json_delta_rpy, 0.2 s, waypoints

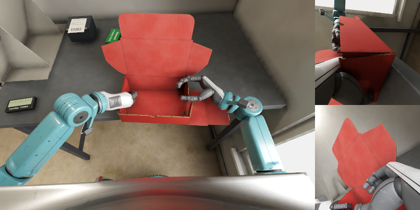R 429 -102 942, -12 99 -11, 98 14 17, 35, tips 15 22 125, 21 72 126, 4 72 125. L 455 110 878, 71 4 -71, -6 100 -1, 5, tips 11 -40 122, 20 -58 123, 4 -61 124. Base. Camera 126 -3 1368, 50 -2 -86, -4 -100 0

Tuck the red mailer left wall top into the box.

{"right": {"position": {"x": 1.2, "y": 0.2, "z": -0.5}, "rotation": {"roll": 0.0, "pitch": 0.1, "yaw": 0.0}, "thumb": {"thumb_x": -0.3, "thumb_y": 0.3, "thumb_z": 0.1}, "index": {"index_x": 0.0, "index_y": -0.1, "index_z": 0.0}, "middle": {"middle_x": -0.2, "middle_y": -0.5, "middle_z": 0.0}}, "left": {"position": {"x": 0.0, "y": 1.5, "z": -14.0}, "rotation": {"roll": 0.5, "pitch": -0.8, "yaw": -0.3}, "grip": 0.06, "thumb": {"thumb_x": 0.2, "thumb_y": 0.9, "thumb_z": -0.1}, "index": {"index_x": 0.0, "index_y": -1.6, "index_z": 0.0}, "middle": {"middle_x": 0.0, "middle_y": -1.5, "middle_z": 0.0}}}
